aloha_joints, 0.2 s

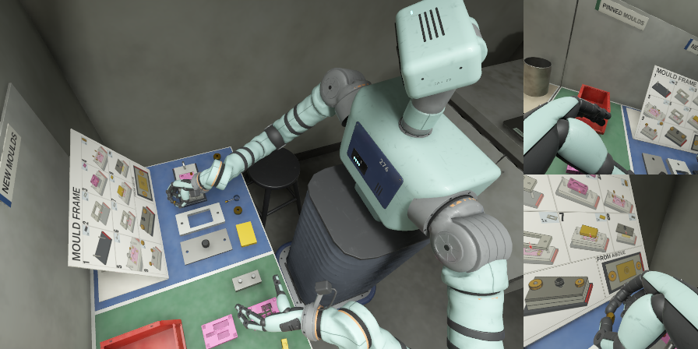R joints 29 24 -23 98 17 -90 133, 588 -214 869, 54 31 -78, 51 -86 2, 1, tips 14 28 90, 16 46 92, 6 37 55. L joints 13 54 -9 136 64 -61 113, 439 166 1029, 21 -87 -44, -94 -30 15, 81, tips 13 10 103, 18 -89 104, 3 -89 105. Torso joints 266. Base. Camera 512 307 1682, -23 -54 -81, -94 34 4
[0.229, 0.940, -0.156, 2.369, 1.119, -1.071, 1.968, 1.00, 0.013, 0.010, 0.103, 0.018, -0.089, 0.104, 0.003, -0.089, 0.105, 0.502, 0.420, -0.407, 1.719, 0.302, -1.578, 2.313, 0.01, 0.014, 0.028, 0.090, 0.016, 0.046, 0.092, 0.006, 0.037, 0.055, 0.266, 0.000, 0.000, 0.000]

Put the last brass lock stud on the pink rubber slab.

[0.230, 0.939, -0.157, 2.369, 1.118, -1.072, 1.969, 1.00, 0.013, 0.010, 0.103, 0.018, -0.089, 0.104, 0.003, -0.089, 0.105, 0.409, 0.614, -0.377, 1.793, 0.410, -1.388, 2.179, 0.00, 0.015, 0.031, 0.089, 0.016, 0.043, 0.091, 0.006, 0.037, 0.056, 0.266, 0.000, 0.000, 0.000]
